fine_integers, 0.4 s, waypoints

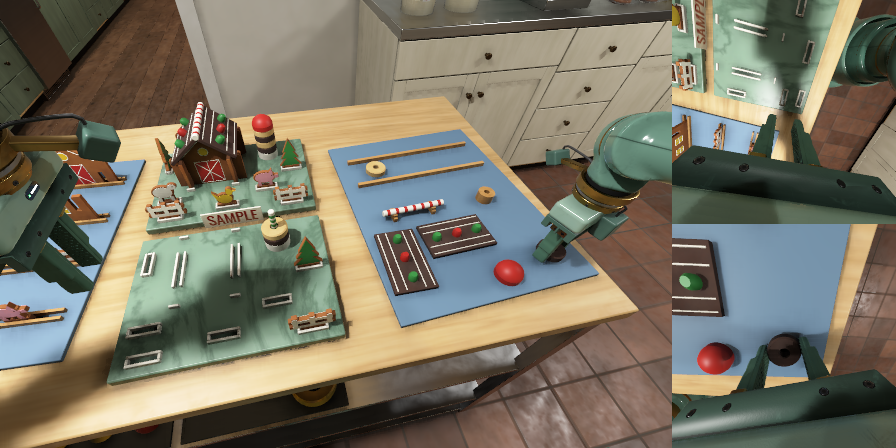R 414 -446 25, 0 0 -100, 31 -95 0, 42. L 402 210 180, 0 1 -100, -100 0 0, 23. Base. Head -12 49. Camera 175 -16 454, 65 -13 -75, -20 -98 0
41384,-44588,2524,31005,4969,40,4218,40242,21015,17975,-22237,22146,65,2286,0,0,0,-2020,8510

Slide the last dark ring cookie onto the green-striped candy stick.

43862,-34394,10213,31033,4834,54,4011,40242,21050,17980,-22238,22146,61,2286,0,3,1,-2008,8508
